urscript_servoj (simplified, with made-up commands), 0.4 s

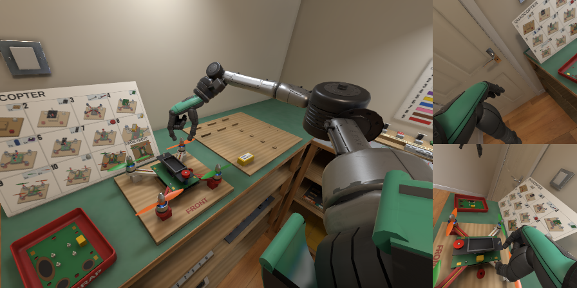R joints 123 65 -118 71 140 -75 -55, 535 -364 1012, -16 15 -98, 56 83 3, 19, tips 15 23 124, 16 70 125, 7 43 74, -10 40 66, -21 39 59. L joints 52 75 -14 130 74 -94 42, 432 286 1086, 1 0 -100, -100 1 -1, 96, tips 15 12 123, 21 -106 124, 4 -106 125, -13 -107 122, -28 -104 102. Torso joints 230. Base. Head -46 26. Camera 127 -66 1303, 56 -64 -52, -71 -70 10
right: servoj([2.1506, 1.1359, -2.0585, 1.2359, 2.4414, -1.3054, -0.9529])
right: rq_move(205)
right: set_thumb([0.015, 0.023, 0.124])
right: set_index([0.016, 0.070, 0.125])
right: set_middle([0.007, 0.043, 0.074])
right: set_ring([-0.010, 0.040, 0.066])
right: set_little([-0.021, 0.039, 0.059])
left: servoj([0.9089, 1.3109, -0.2409, 2.2753, 1.2947, -1.6424, 0.7331])
left: rq_move(0)
left: set_thumb([0.015, 0.012, 0.123])
left: set_index([0.021, -0.106, 0.124])
left: set_middle([0.004, -0.106, 0.125])
left: set_ring([-0.013, -0.107, 0.122])
left: set_little([-0.028, -0.104, 0.102])
set_torso([0.230])
set_base([0.000, 0.000, 0.0000])
set_head([-0.7983, 0.4555])

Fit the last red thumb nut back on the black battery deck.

right: servoj([2.1085, 1.3295, -2.0524, 1.3151, 2.4998, -1.1421, -0.6247])
right: rq_move(195)
right: set_thumb([0.015, 0.021, 0.124])
right: set_index([0.015, 0.073, 0.125])
right: set_middle([0.006, 0.044, 0.075])
left: servoj([0.9046, 1.3143, -0.2393, 2.2767, 1.2952, -1.6387, 0.7335])
set_head([-0.7958, 0.4548])
